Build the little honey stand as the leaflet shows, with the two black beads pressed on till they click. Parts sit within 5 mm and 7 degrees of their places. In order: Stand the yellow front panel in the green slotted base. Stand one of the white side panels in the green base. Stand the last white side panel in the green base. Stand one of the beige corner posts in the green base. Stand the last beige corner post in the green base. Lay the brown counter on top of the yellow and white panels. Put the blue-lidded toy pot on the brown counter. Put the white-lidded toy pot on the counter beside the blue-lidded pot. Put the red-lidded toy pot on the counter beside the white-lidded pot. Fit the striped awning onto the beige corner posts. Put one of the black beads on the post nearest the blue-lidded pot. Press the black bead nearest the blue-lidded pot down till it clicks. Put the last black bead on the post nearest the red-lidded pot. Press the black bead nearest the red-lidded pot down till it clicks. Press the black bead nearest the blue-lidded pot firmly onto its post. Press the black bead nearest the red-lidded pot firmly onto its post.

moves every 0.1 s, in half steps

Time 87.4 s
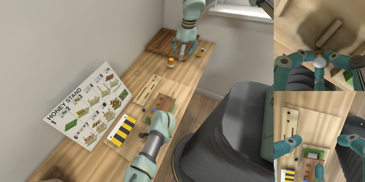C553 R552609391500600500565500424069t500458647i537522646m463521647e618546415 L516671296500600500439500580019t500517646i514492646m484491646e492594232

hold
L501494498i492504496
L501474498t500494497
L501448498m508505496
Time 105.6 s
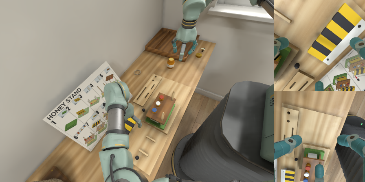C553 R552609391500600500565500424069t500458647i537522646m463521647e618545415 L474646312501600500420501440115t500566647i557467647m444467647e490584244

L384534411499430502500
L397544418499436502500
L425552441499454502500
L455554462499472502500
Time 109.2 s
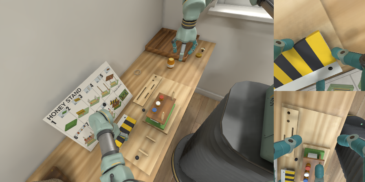C553 R552609390500600500565500424069t500458647i537522646m463521647e618545415 L456670299500600500447500415080t500532645i551473647m451475647e493598239

hold
Lm518506499
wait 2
L502474499
L502448499
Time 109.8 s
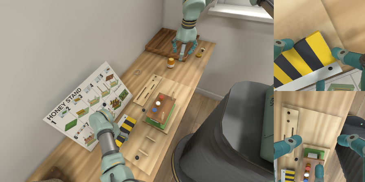C553 R552609390500600500565500424069t500458647i537522646m463521647e618545415 L457669299500600500447500415080t500532645i551473647m451474647e493597239

L502408499
L502378499
L502356499
L502346499500502500500
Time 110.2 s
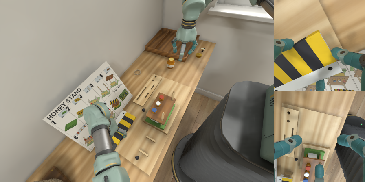C553 R552609390500600500565500424069t500458647i537522646m463521647e618545415 L456654299500600500447500415080t500531645i551473647m451474647e491588237

L510344503500508500500
L518346509500520500500
L538366521500542500500
L557390533501564498500i481506499
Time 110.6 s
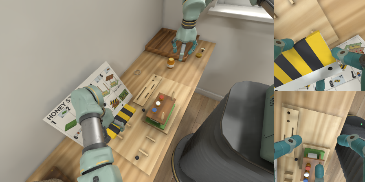C553 R552609390500600500565500424069t500458647i537522646m463521647e618545415 L458630301500600500440500420080t500531645i551473647m451474647e489574237

L571426543500582500500
L578454547500590500500
L579474550500594500500t500494498
L581482550500596500500
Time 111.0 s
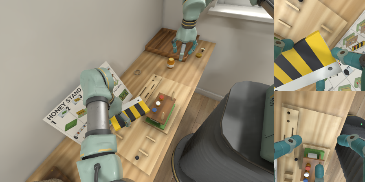C553 R552609390500600500565500424069t500458647i537522646m463521647e618545415 L469621308499600500411500455080t500531645i551473647m451474647e490567240

L579484550501596498500m518506498
L582484548501596498500
L580484548501596498500e504488545
L582486548500596500500
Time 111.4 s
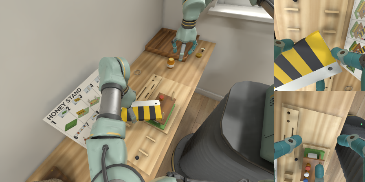C553 R552609391500600500565500424069t500458647i537522646m463521647e618545415 L482619315500600500400500505080t500531645i551473647m451474647e490564245

L581486550500594500500
L581486550500594500500
L579486550500594500500m519505498
L580486548501596498500
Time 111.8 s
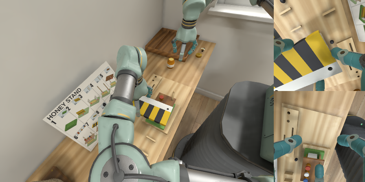C553 R552609391500600500565500424069t500458647i537522646m463521647e618545415 L494617323500600500415500553080t500531645i551473647m451474647e491561253

L580484548501596498500
L580484548501596498500
L580484548500596500500t500495499
L580486548500594500500
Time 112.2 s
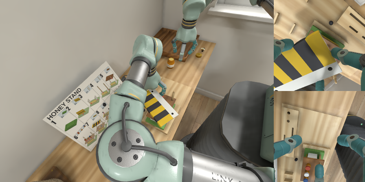C553 R552609391500600500565500424069t500458647i537522646m463521647e618545415 L506615331500600500452501588080t500531645i551473647m451473647e494558262

L579484550502594501500i481506499
L580486548500594500500
L579486550502596501500
L580488548500596500500
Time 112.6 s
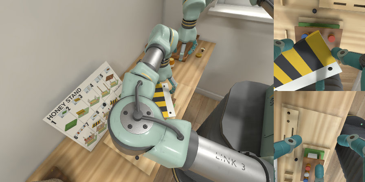C553 R552609391500600500565500424069t500458647i537522646m463521647e618545415 L518614339500600500501500600080t500531645i551473647m451474647e498554272

L575502544500590500500
L568518540501580498500
L549536526501558498500
L529546515
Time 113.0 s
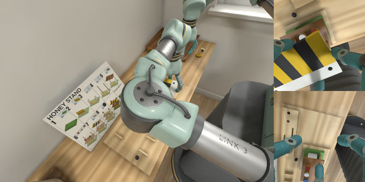C553 R552609391500600500565500424069t500458647i537522646m463521647e618545415 L529616346500600500545500590080t500531645i551473647m451474647e502553281

L512538503i481505499e500534515
L504522499502506501500e498526508
hold
hold
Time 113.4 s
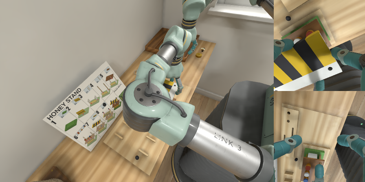C553 R552609391500600500565500424069t500458647i537522646m463521647e618545415 L530621347501600500550500586080t500531645i551472647m451474647e502557283

hold
hold
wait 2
L499498496
hold
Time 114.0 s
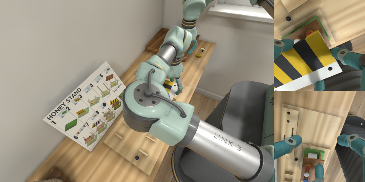C553 R552609391500600500565500424069t500458647i537522646m463521647e618545415 L530621347500600500551499586080t500531645i551472647m451474647e502557282

L500498494
hold
Li480505499
hold
hold
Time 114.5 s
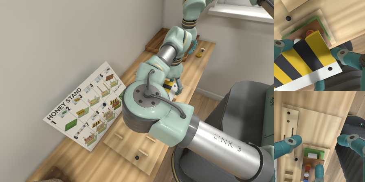C553 R552609391500600500565500424069t500458647i537522646m463521647e618545415 L530621347500600500551499586080t500531645i551472647m451473647e502557282

L503510497498500501500
L504522495495500503500
L504534495
L503536497
